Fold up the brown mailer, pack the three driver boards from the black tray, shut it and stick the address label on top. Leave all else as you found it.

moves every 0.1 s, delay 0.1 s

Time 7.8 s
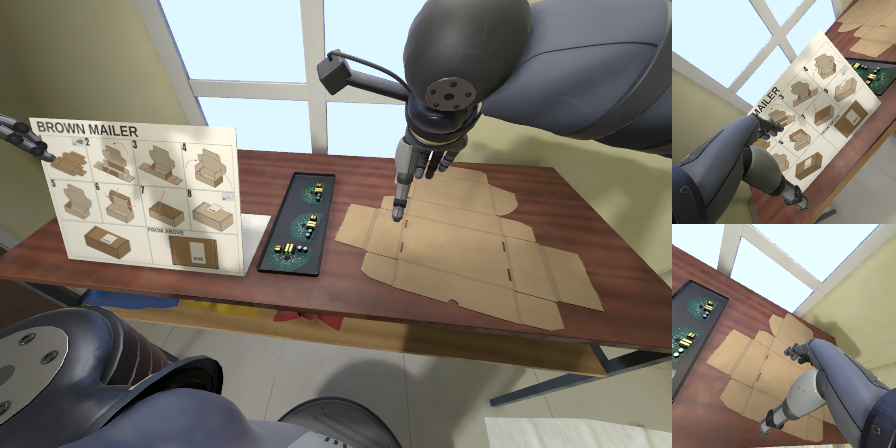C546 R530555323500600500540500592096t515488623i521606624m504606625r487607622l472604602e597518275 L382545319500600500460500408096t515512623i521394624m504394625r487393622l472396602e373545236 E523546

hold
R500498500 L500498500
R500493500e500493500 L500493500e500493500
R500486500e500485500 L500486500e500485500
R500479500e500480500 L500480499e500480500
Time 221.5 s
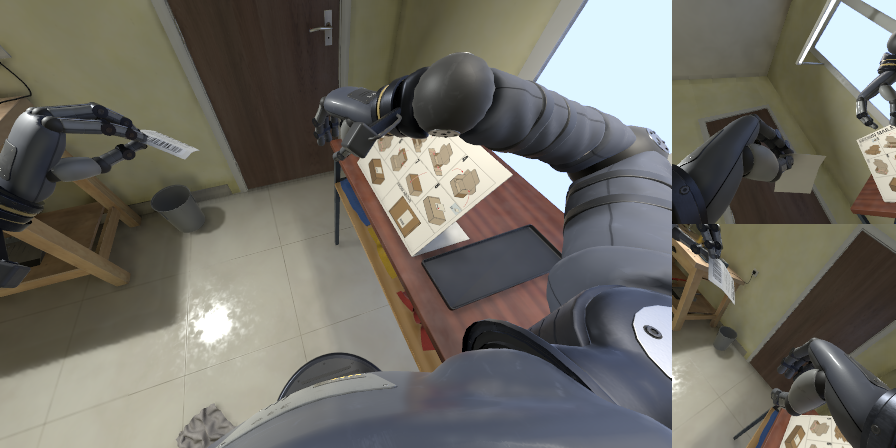C554 R501563338475593528439463570024t515527624i521566625m504567626r487567622l472569609e604554318 L429550324551540576477591466000t516458623i521447625m504445624r488447621l472449609e380597217 E484554

B499500471
L501500500 B499500466
R501500501 B499500461
B499500456
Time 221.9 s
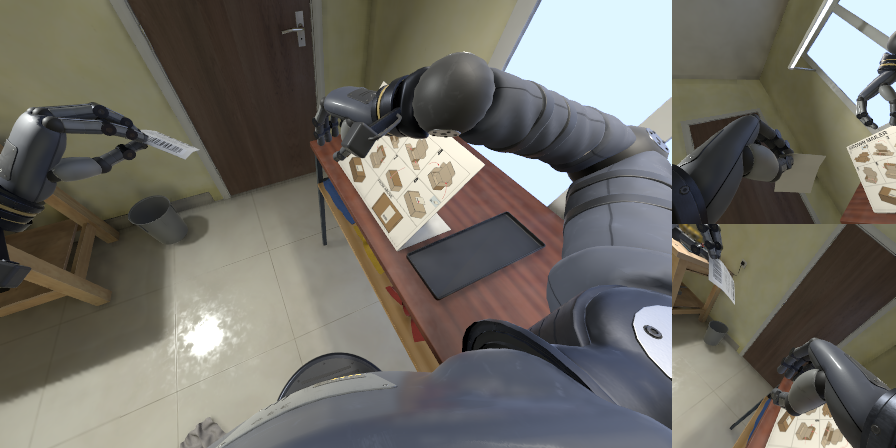C554 R501563339475593528439462570024t515527624i521566625m504567626r487567622l472569609e604554318 L430550324551540576477591466000t516458623i521447625m504445624r488447621l472449609e380597218 E484554

L501499500 B499500451
B499500446
B499500442
B499500439
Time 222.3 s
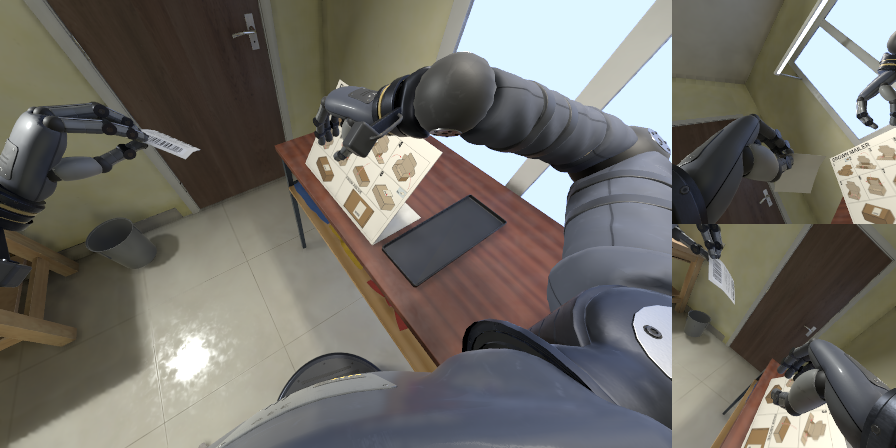C554 R501563339475593528439462570024t515527624i521566625m504567626r487567622l472569609e604554318 L430550324551540576477591466000t516458623i521447625m504445624r488447621l472449609e380597218 E484554

B499500435
L501500500 B498500431
R501500499 B498500427
B498500425
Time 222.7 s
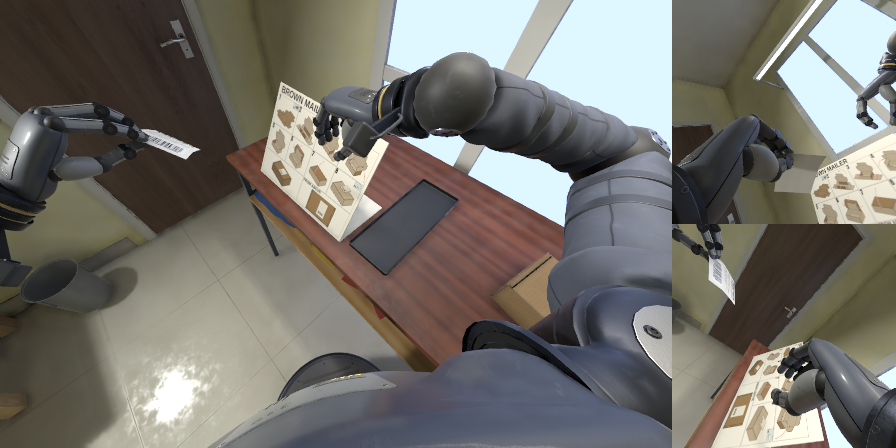C554 R501563338475593528439462570024t515527624i521566625m504567626r487567622l472569609e604554318 L430550324551540576477591466000t516458623i521447625m504445624r488447621l472449609e380597218 E484554

B499500422
B498500420
B498500418
B498500417
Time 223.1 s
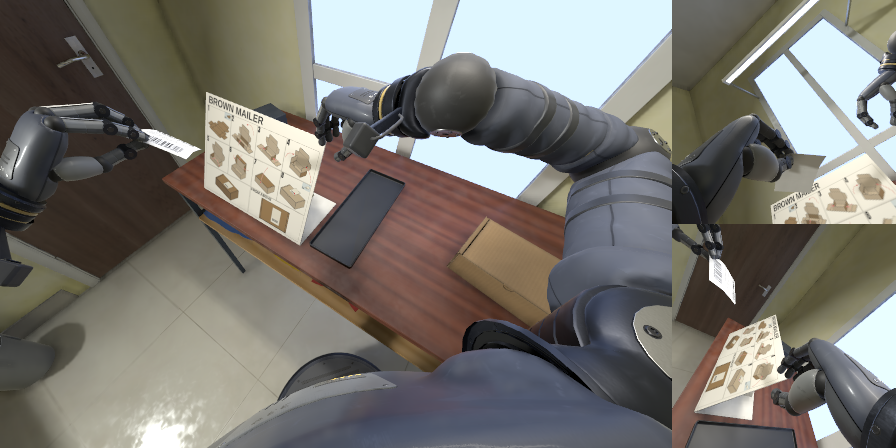C554 R501563338475593528439462570024t515527624i521566625m504567626r487567622l472569609e605554318 L430550324551540576477591466000t516458623i521447625m504445624r488447621l472449609e380597218 E484554

B498500416
B498500415
B498500415
B498500415
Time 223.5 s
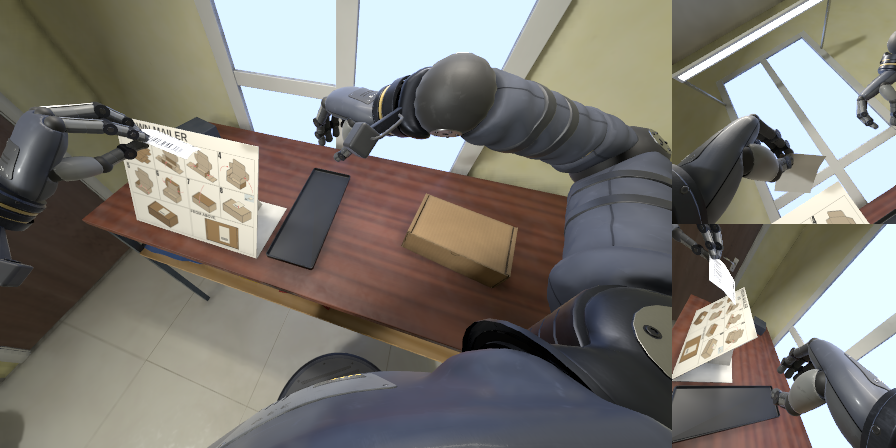C554 R501563338475593528439462570024t515527624i521566625m504567626r487567622l472569609e604554318 L430550324551540576477591466000t516458623i521447625m504445624r488447621l472449609e380597218 E484554

B498500415
B498500416
B498500418
B499500419
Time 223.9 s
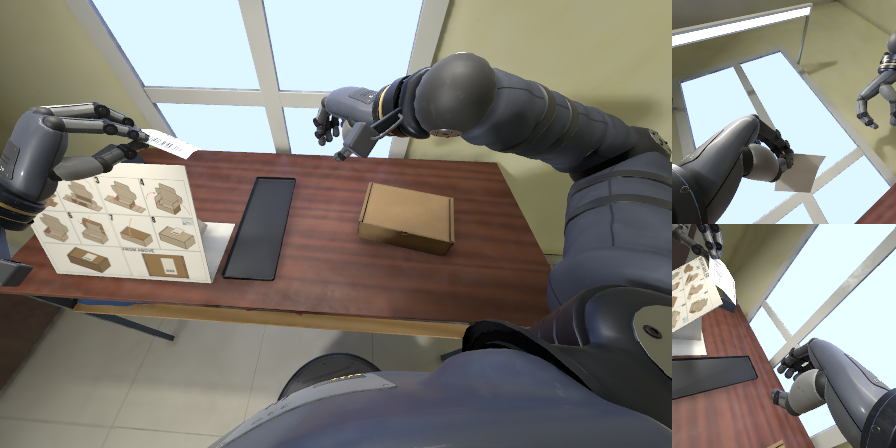C554 R501563338475593528439462570024t515527624i521566625m504567626r487567622l472569609e604554318 L430550324551540576477591466000t516458623i521447625m504445624r488447621l472449609e380597218 E484554

B499500421
B498500423
B498500426
B498500430
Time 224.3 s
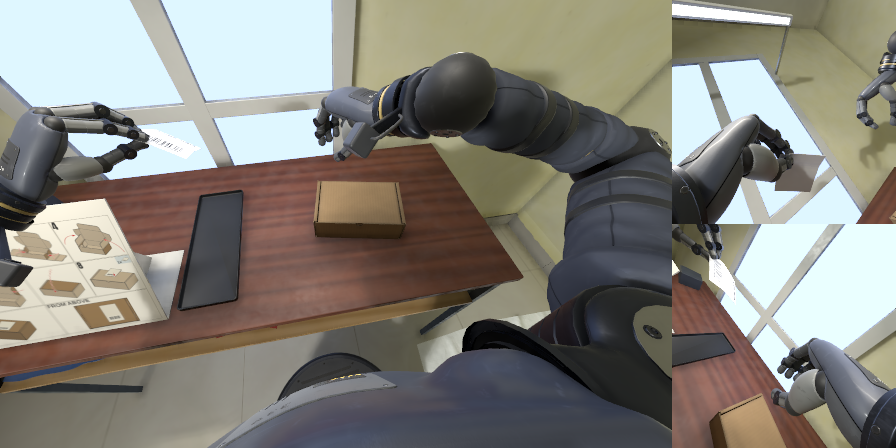C554 R501563338475593528439462570024t515527624i521566625m504567626r487567622l472569609e604554318 L430550324551540576477591466000t516458623i521447625m504445624r488447621l472449609e380597218 E484554

B498500434
B499500437
B499500440
B499500445
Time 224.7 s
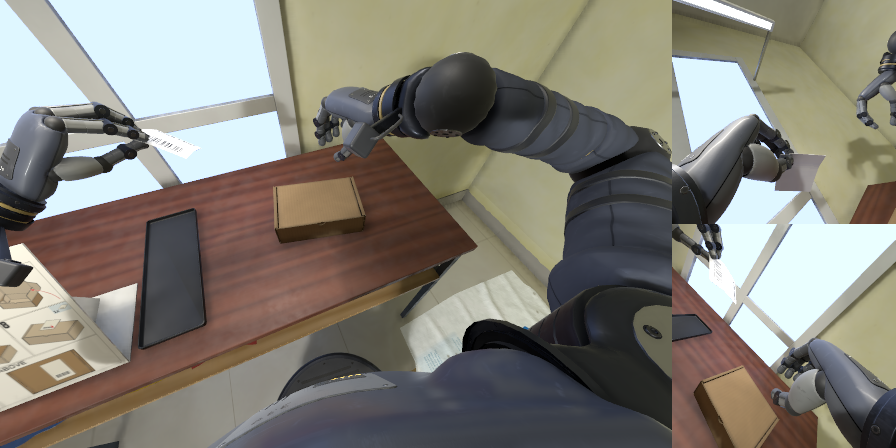C554 R501563338475593528439462570024t515527624i521566625m504567626r487567622l472569609e604554318 L430550324551540576477591466000t516458623i521447625m504445624r488447621l472449609e380597218 E484554

B498500450
B499500454
L499500499 B499500459
R499500500 B499500465
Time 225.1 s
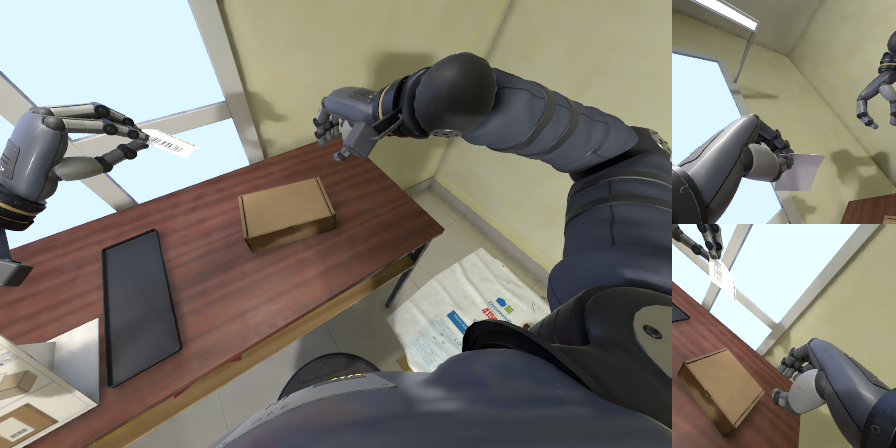C554 R501563338475593528439462569024t515527624i521566625m504567626r487567622l472569609e604554318 L430550324551540576477591467000t516458623i521447625m504445624r488447621l472449609e380597218 E484554

L499500500 B499500470
B500500475
B500500480
B499500486
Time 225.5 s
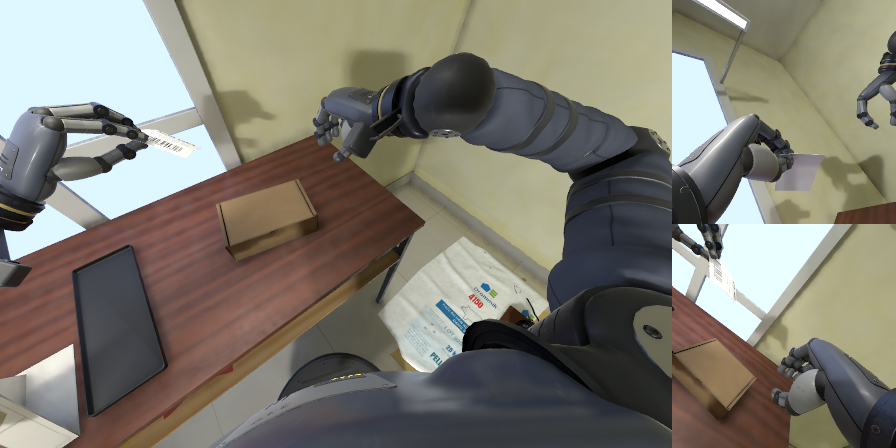C554 R501563338475593528439462570024t515527624i521566625m504567626r487567622l472569609e604554318 L430550324551540576477591466000t516458623i521447625m504445624r488447621l472449609e380597218 E484554

R499500500 L499500499 B499500492
hold
hold
hold
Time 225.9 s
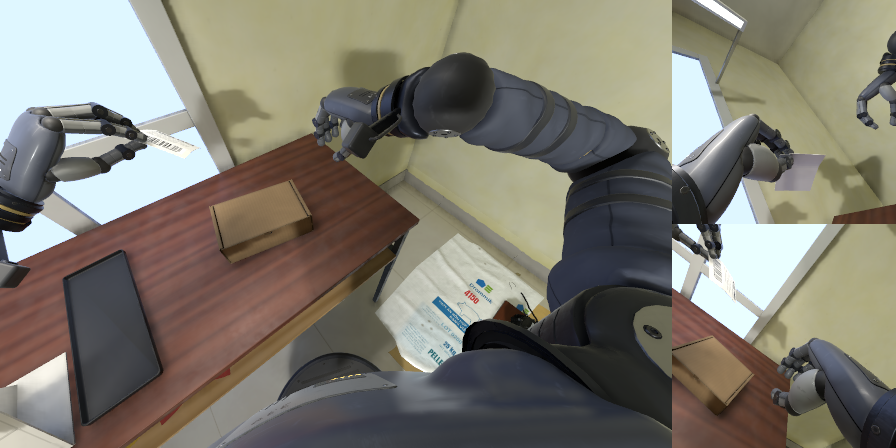C554 R501563338475593528439462570024t515527624i521566625m504567626r488567622l472569609e604554318 L429550324551540576477591467000t516458623i521447625m504445624r488447621l472449609e380597218 E484554

hold
hold
R491513508498497498500 L504523501501496500500
R482527517496493495500 L507546503503492500500
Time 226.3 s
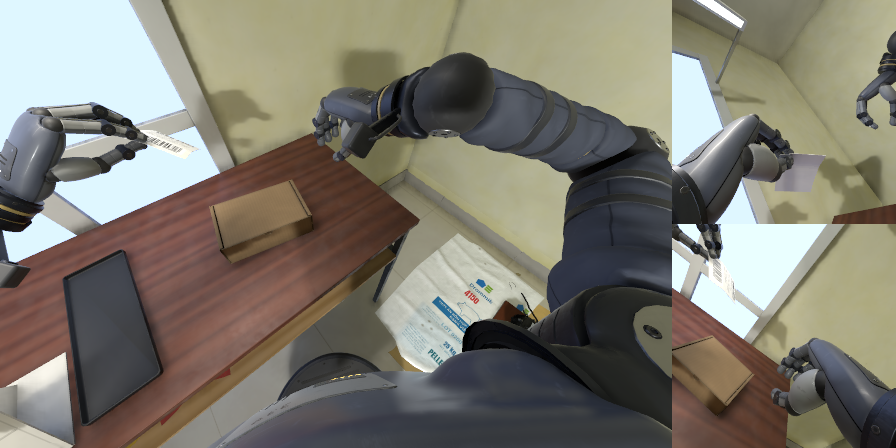C554 R499565340476593527437464569024t515527624i521566625m504567626r487567622l472569609e603556319 L430554324550540577478592467000t516458623i521447625m504445624r488447621l472449609e381599216 E484554

R478533521496492494500 L508555505503491500500
R479532521496492494500 L508554506503491501500e542539484
R480532520496492494500 L509554504503492501500e552541485
R480532519496492494500 L509554504503492501500e560539486
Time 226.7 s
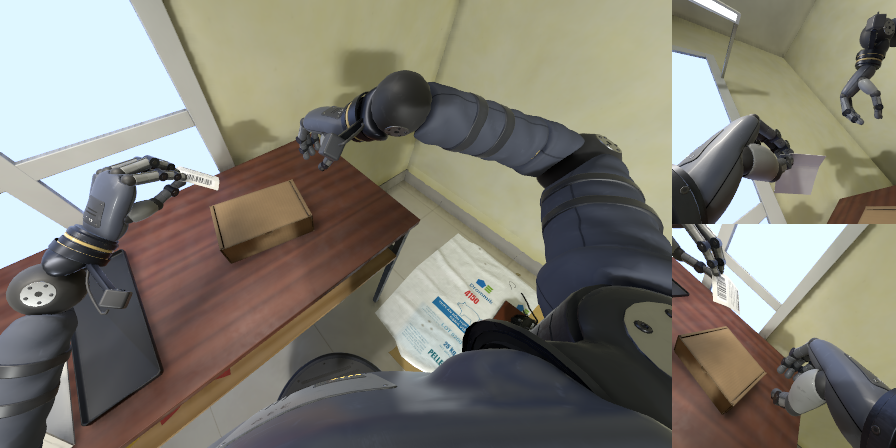C554 R490580348482597517426475562024t515527624i521566625m504567626r487567622l472569609e595561323 L433577326539536585482593469000t516458623i521447625m504445624r488447621l472449609e400616208 E484554

R479531519496492495500 L511553506503491501500e567534490
R479532520496492495500 L515550509503490500500e570528495
R479532520496492495500 L526537518503490501500e561521506
R479531520497492495500 L536525525503490501500e544513514
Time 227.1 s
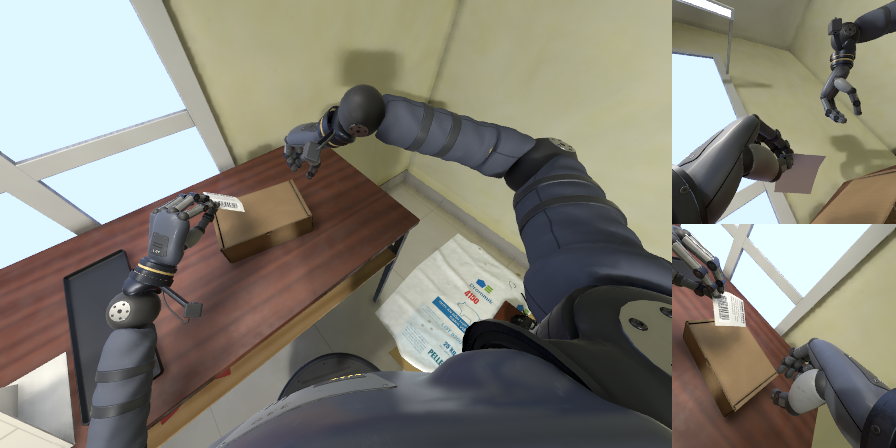C554 R481594357489599509417486554024t515527624i521566625m504567626r488567622l472569609e585565327 L440598332526532591486595471000t516458623i521447625m504445624r488447621l472449609e430629207 E484554

R479532520497492494500 L533519523502492501500i499507497m500501500e533508514
R479532520496492494500 L524521517501495501500e532505510
R478532519496492494500 L513522509501497500500e527502505
R479529517496494495500 L506522503e518501501
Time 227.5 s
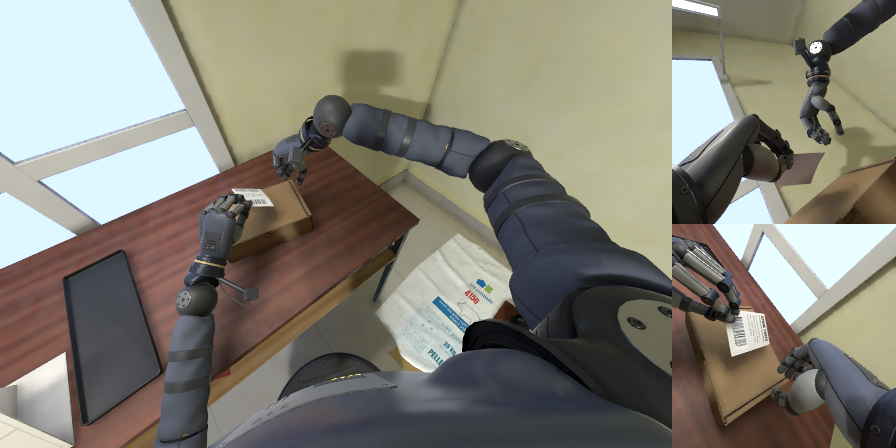C554 R472608365498600502410497543024t515527624i521566625m504567626r487567622l472569609e571568330 L451607339517529594488595472000t516458623i521448625m504444625r488447621l472449609e444631211 E484554

R481519507497503498500 L501523501e511500499
R483507498498513501500 L500522500e507500499
R484502494499517502500 L500522499e505500499
R485502492499518502500 L500521499e503500500
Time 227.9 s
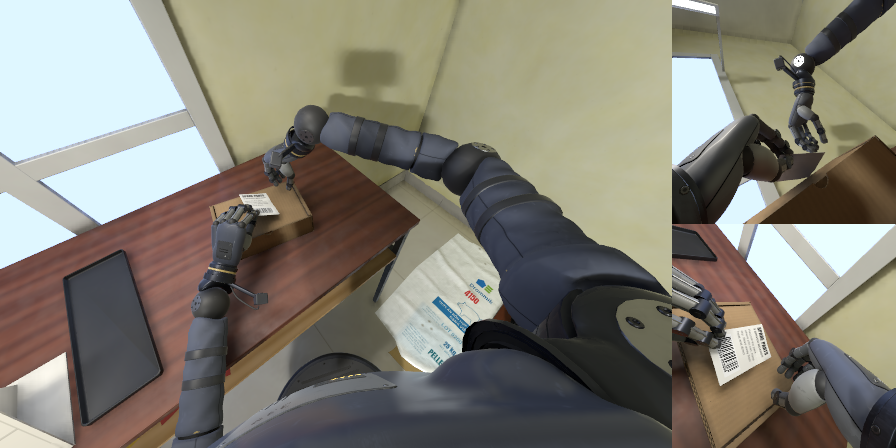C554 R464614366498600498417500555024t515527624i521566625m504567626r487567622l472569609e562570331 L451617340517529594488595473000t516458623i521448625m504444625r488447621l472449609e448631211 E484554

R484502493498518502500 L500514500
R484502493498517502500 L499507501t501495498i500505498m500502499
R484504493498517502500 L499501501t500498500i500502500m500501500e494500500
R485507493498515502500 L500498500t500501500i500499500m500499500r500499500l500499500e493500500
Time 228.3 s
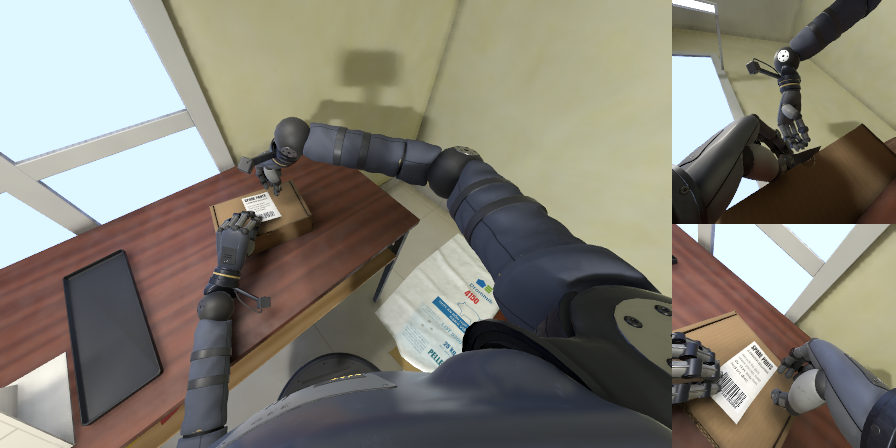C554 R457615363494600495434500575024t515527624i521566625m504567626r487567622l472569609e555573331 L451621340517529594488595472000t516458623i521447625m504444625r488447621l472449609e448631211 E484554

R485515493499509501500 L501497500t500502500i500498500m500497500r500497500l500497500e496500500
R487522493 L501496501t500503500i500497500m500496500r500496500l500496500e498500501
R493520496 Lt500505500i500495500m500495500r500495500l500495500e499500501
R498512499 Lt500507500i500494500m500497500r500494500l500491500
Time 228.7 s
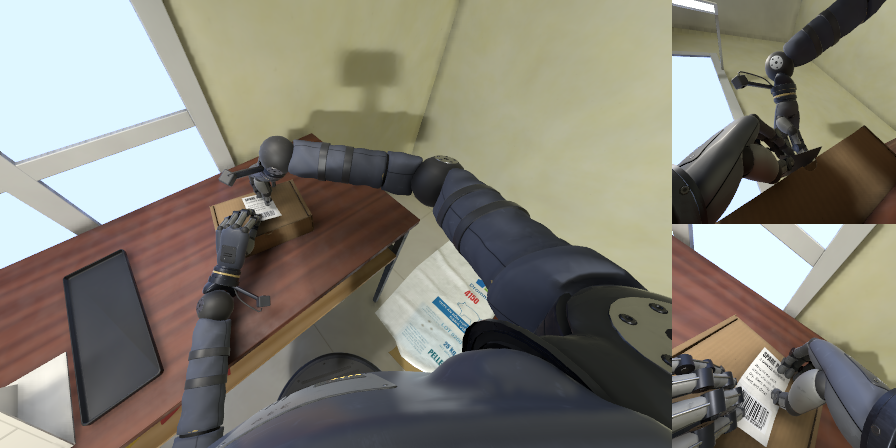C554 R452622360493600495440500580023t515527624i521566625m504566625r488567622l472569609e550577329 L451620340517529594488595472005t515462624i521444625m504440625r488443621l472445609e447631211 E484554

R500507499 Lt500506500
Lt500505500i500497500r500497501l500494500
hold
Rm500502501
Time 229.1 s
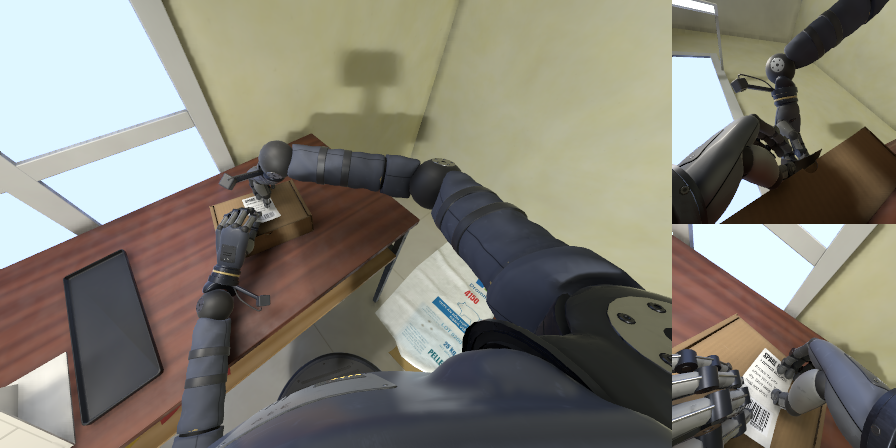C554 R451623361492600496440499580023t515527624i521565625m504565624r487567622l472569609e550577329 L451619341517529594488595472014t514468624i521439625m504439625r488438622l472437609e447631211 E484554

Rm500502502 Lt501502501
R501507499i500502501
Rm500503502 Lt502502501
hold
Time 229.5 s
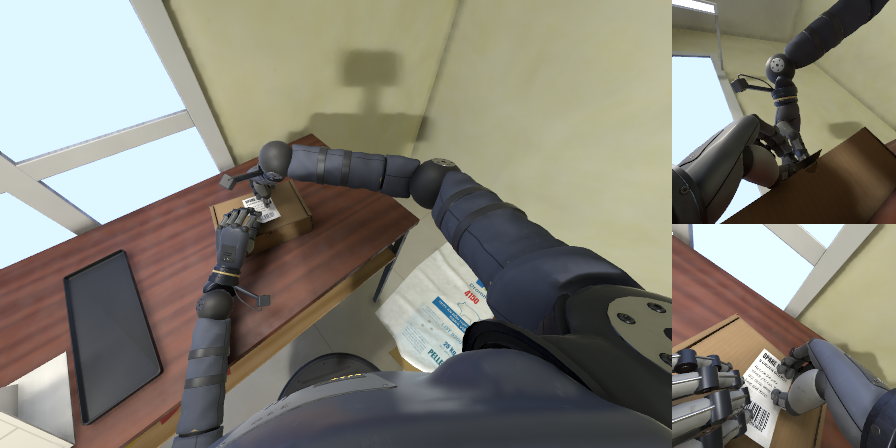C554 R451623361492600496440499580024t515527624i521566626m504565624r487567622l472569609e550577329 L451619340517529594488595472015t515469625i521439625m504439625r488438622l472436609e447631211 E484554

Rm500503502
Ri500502500 Lt501501500
Rm500504503
Lt501500500
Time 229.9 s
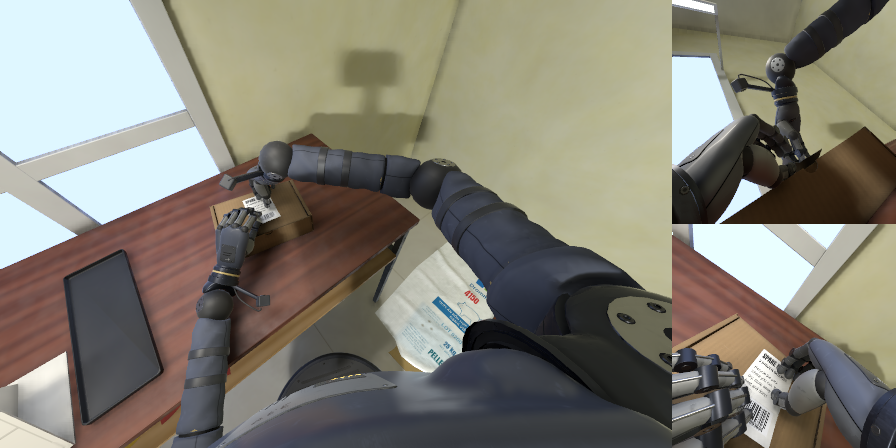C554 R451623361492600496440498580024t515527624i521567626m504565624r488567622l472569609e550577329 L451619340517529594488595472015t515469625i521439625m504439625r488438622l472436609e447631211 E484554

hold
R501508499
Rm500505503
hold
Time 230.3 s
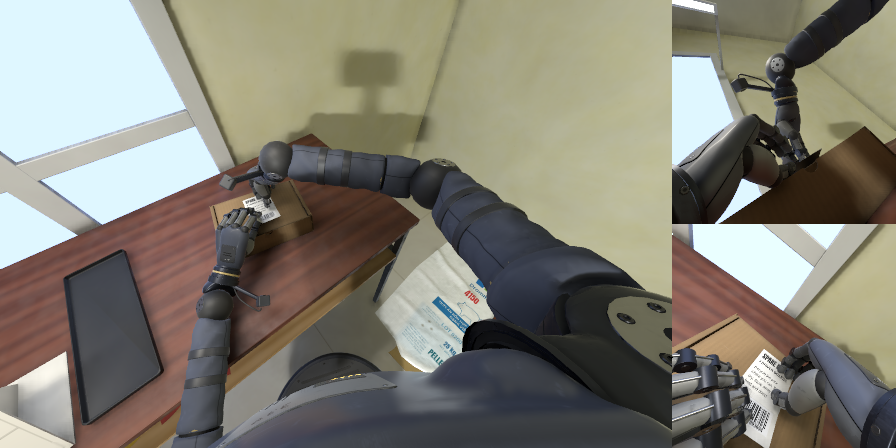C554 R451623361492600496440498580024t515527624i521567626m504565624r487567622l472569609e550577329 L451619340517530594488595472014t515468624i521439625m504439625r488438622l472436609e447631211 E484554

Ri500499500
Rm500506504
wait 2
Rm500507504 L499501496498499500500
L498501491497498500500
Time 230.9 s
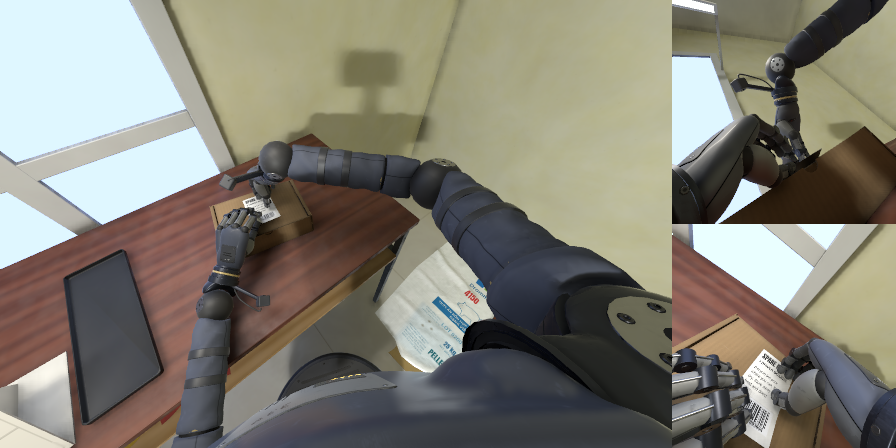C554 R451622361492600497440498580024t515527624i521567626m504565625r488567622l472569609e550577329 L451619340516531594488595471015t514469625i521439625m504439625r488438622l472436609e446631210 E484554

Rm500508504 L497501487496498500500
L495500486496498500500t502499499
R502508502m499512504 L490499484494497499500
Rm499513504 L482499482491496499500
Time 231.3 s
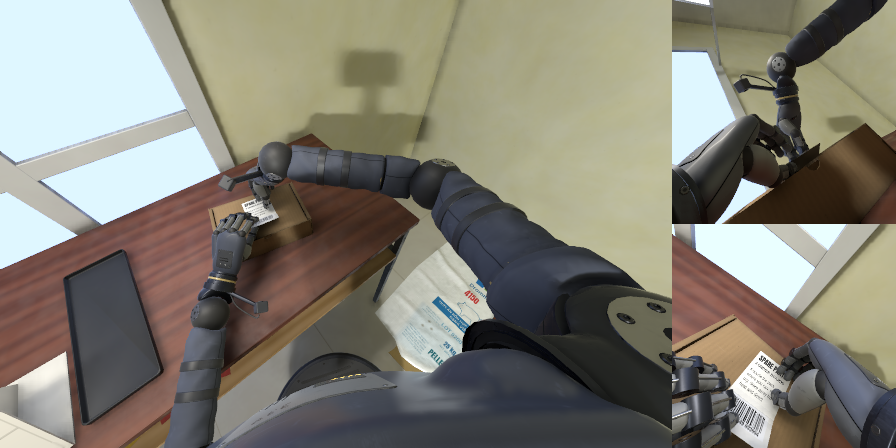C554 R451623360492600496440499580022t516527624i521566625m505562624r488567622l472569609e549577329 L449620335513537592490593464015t517469625i521439625m504439625r488438622l472436609e441630204 E484554

Rm499514504 L468497480489495500500t499498499
R502507501t499501500m499514504 L457496479486493499500t497498499
R502499501m499513505 L452497479485492499500t496498499
R503492498m499509503 L452499481485492499500t495499499
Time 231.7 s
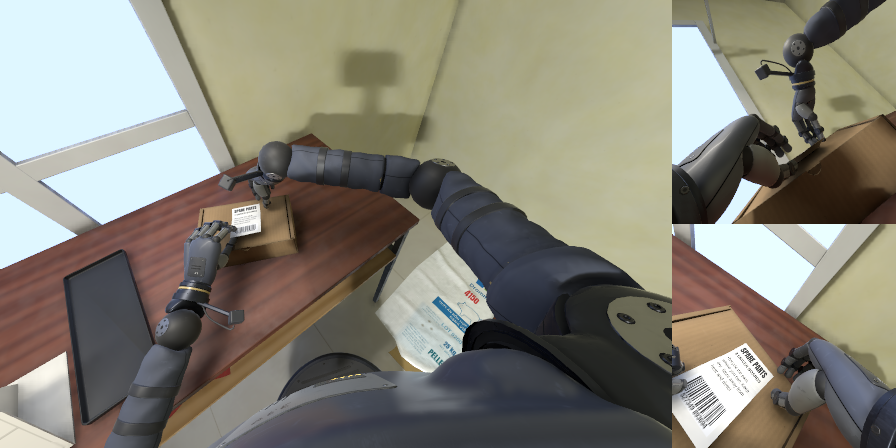C554 R452622360493600495440500580028t516528624i521566626m504575628r487567622l472569609e550577329 L433619326505554584495584446013t518467624i521439625m504439625r488438622l472436609e412619195 E484554

R510492482t499500500m500494498 L453499482485492500500t496500500
R518498467m501491497e521502500 L458499483486493500500t497506500i500494500m500495500r500495500l501495500e444449494
R514507474m501492497 L475499489491496500500t498517500i500486500m500486500r500487500l500489500e467466498
R506512491 Lt498523499i500483500m500486500l500487500e489488501
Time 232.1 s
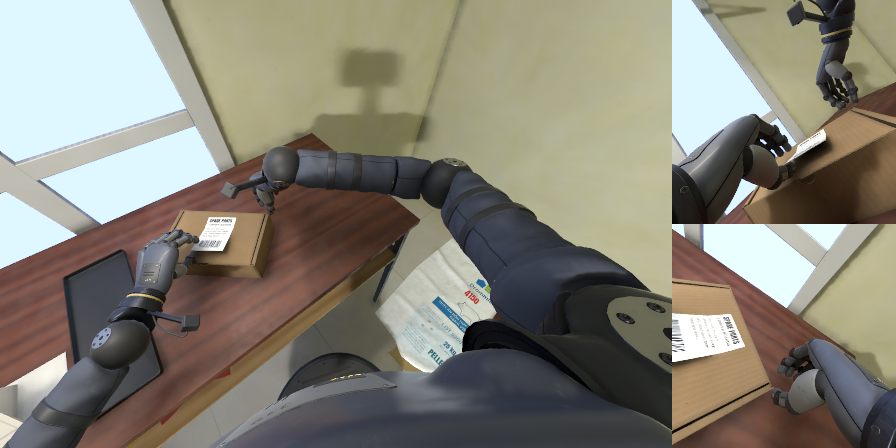C554 R456621351493600496440499580024t515528624i521566626m504568626r488567622l472569609e556578329 L416620319499569572501572431026t514473624i521432625m504433625r488432622l472431610e389601192 E484554

R501511500 Lt500521499m500488500r500489500l500488500
R499505501 Lt500519500r500493500
L500503500t500518500
Lt501517500
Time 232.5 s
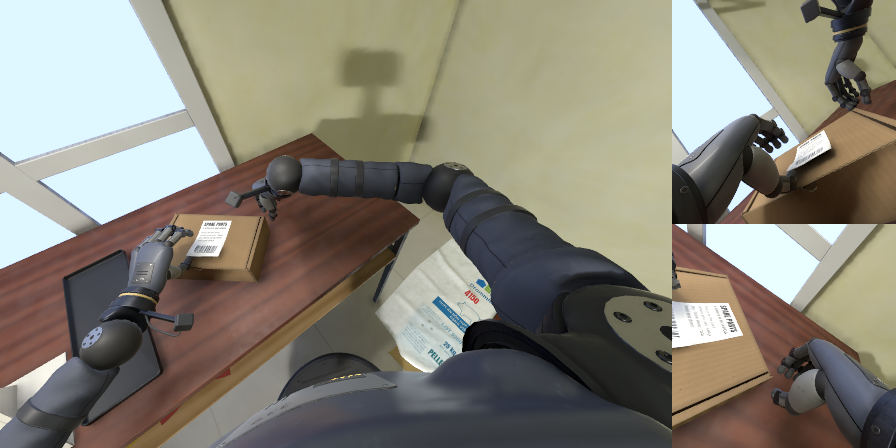C554 R457624350493600495440500580024t515528624i521566626m504567625r487567622l472569609e556579328 L415619319499569572501572431046t514482622i521421625m504421625r487421622l472419610e388600192 E484554

R500492500 Lt501517501l500499500
R498485499
R485489493
R473499487 Lt501516501
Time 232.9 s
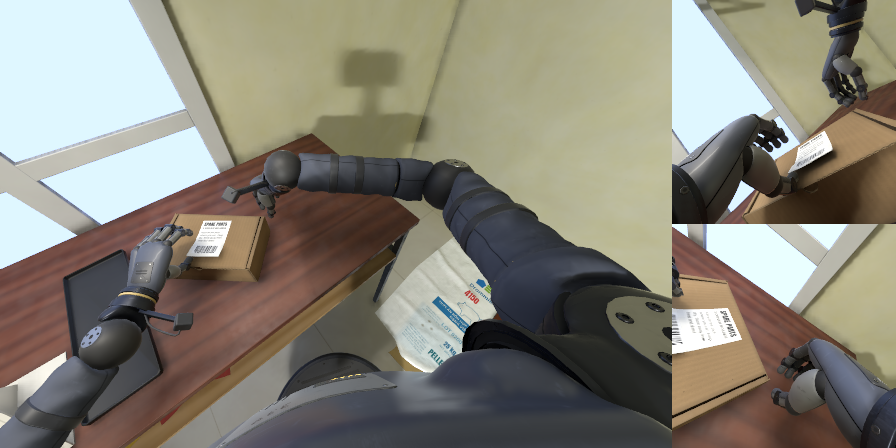C554 R454620349493600495440500580023t515528624i521566626m504567625r487567622l472569609e553577329 L415618319498569572501572431048t514483623i521421625m504421625r487420622l472418610e388599192 E484554

R478508490 Lt502517501
R492513496
R500511500 Lt501519501
Lt501520500
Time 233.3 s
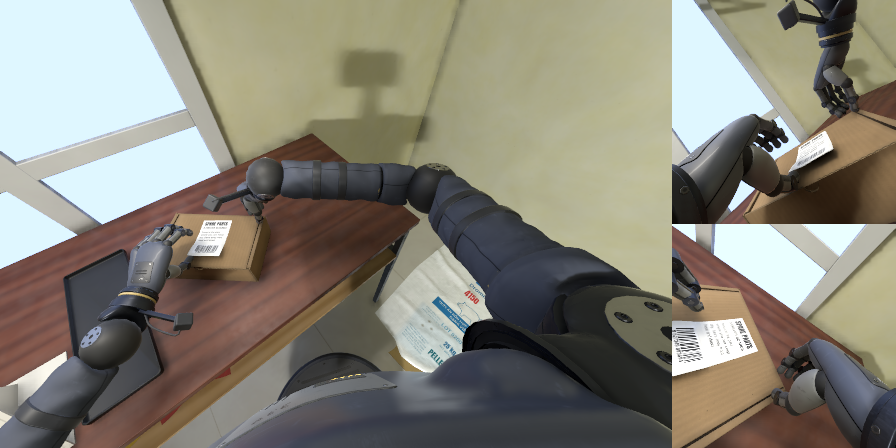C554 R448623346493600495440500580023t515529624i521566626m504567625r487567622l472569609e548579329 L415618319498569572501572431047t515483624i521421625m504421625r487420622l472418610e388600193 E484554

Rt500498501
hold
R500500501 Lt502520500
R500493504t500497501
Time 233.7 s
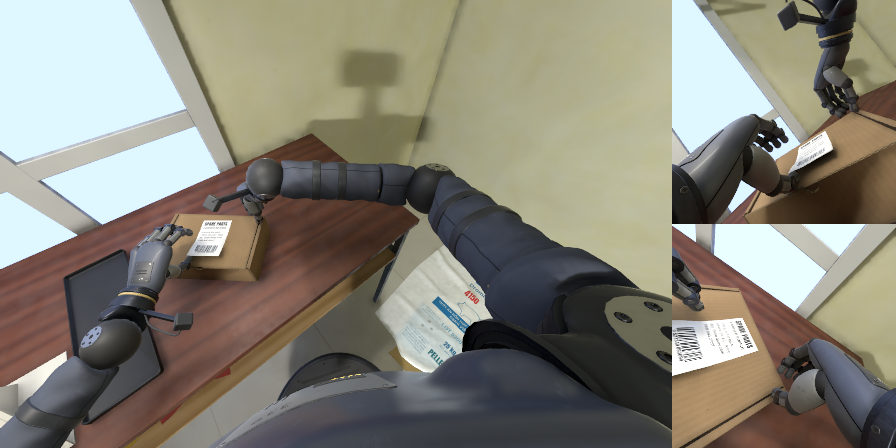C554 R449622346493600495440500580023t515528624i521566626m504567625r487567622l472569609e548579329 L415618319498569572501572431048t515483624i521421625m504421625r487420622l472418610e388599192 E484554

R491492520e491490503
R483498534t500499500e482490501 Lt502519499
R486507525t500501500e485497499
R495513509 Lt503519499
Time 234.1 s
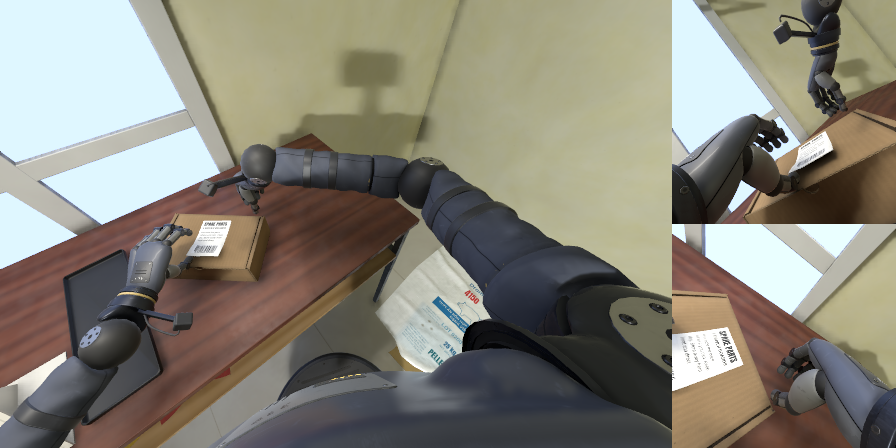C554 R444622356493600495440500580025t515526625i521566626m504567625r488567622l472569609e543576329 L415618319498569572501572431048t515484623i521421625m504421625r487420622l472418610e388599192 E484554

R500510502
R501504501 Lt502518500
hold
hold
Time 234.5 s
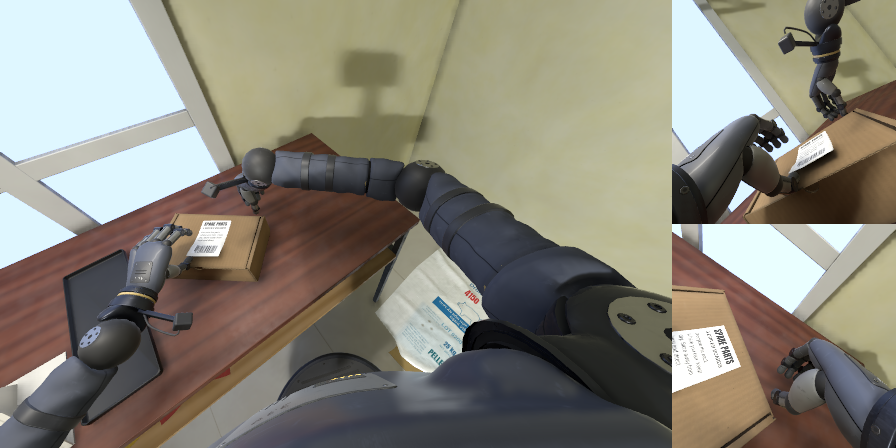C554 R444624356493600495440500580024t515527625i521566626m504567625r488567622l472569609e543577328 L415618319498569572501572431048t515484623i521421625m504421625r487420622l472418610e388599192 E484554

Lt503516499
hold
Lt503515499
Lt503514500
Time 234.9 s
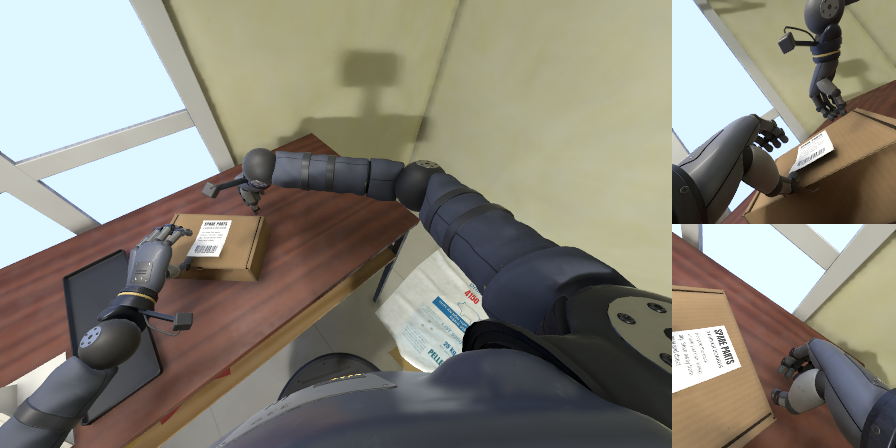C554 R444624356493600495440500580024t515527625i521566626m504567625r488567622l472569609e543577328 L415618319498569572501572431048t516484622i521421625m504421625r487420622l472418610e388599192 E484554

Lt503513500
hold
R499501501
Lt503514500
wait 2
